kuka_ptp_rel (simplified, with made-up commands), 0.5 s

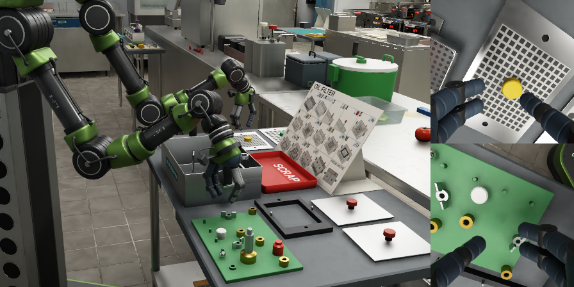R joints -2 23 103 -20 -90 -153, 624 -242 108, 0 1 -100, -85 52 0, 34, tips 0 -26 145, 12 25 146, -12 25 147. L joints 25 21 99 -18 -84 -155, 561 484 72, 0 0 -100, 59 81 0, 36, tips 0 27 145, 12 -26 147, -12 -26 147. Torso joints 604. Base. Camera 831 -1370 650, -19 92 -33, 98 21 2

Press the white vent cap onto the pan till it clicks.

R: PTP_REL {A1 3.85, A2 -1.21, A3 -4.37, A4 0.68, A5 5.81, A6 0.14}
R: GRIP(33.4)
L: GRIP(36.8)
